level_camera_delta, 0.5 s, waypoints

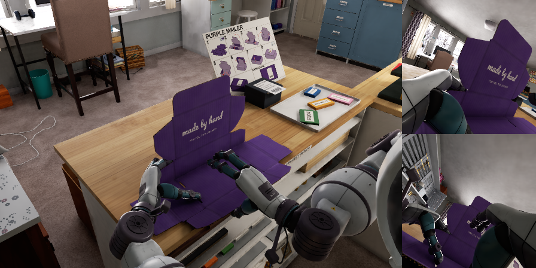R 61 577 595, -53 57 62, -37 -82 44, 119, tips 21 -18 150, 30 131 153, 6 133 153. L -55 615 667, 67 43 61, 52 32 -79, 115, tips 27 9 154, 30 -127 154, 6 -126 155. Base. Camera 652, 0 57 82, 100 0 0

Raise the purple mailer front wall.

R477458527500500500500t501501501i500502499m500500499 L501503500500500501501t495501499i500501500m500500500 B500500500
